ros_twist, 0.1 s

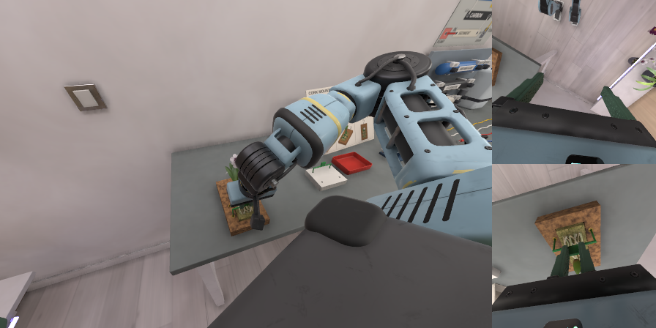R 398 -244 78, 31 -10 -95, 36 93 2, 19. L 320 161 284, 0 0 -100, 0 100 0, 110. Base. Head -40 40. Camera 173 -54 475, 59 -49 -64, -64 -77 0

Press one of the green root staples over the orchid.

right_twist: {linear: {x: -0.003, y: -0.003, z: -0.026}, angular: {x: 0.00, y: 0.00, z: 0.00}}
right_gripper: {position: 0.009}
left_twist: {linear: {x: 0.000, y: 0.000, z: 0.000}, angular: {x: 0.00, y: 0.00, z: 0.00}}
left_gripper: {position: 0.110}
cmd_vel: {linear: {x: 0.000, y: 0.000}, angular: {z: 0.00}}
head: {pan: 0.00, tilt: 0.00}
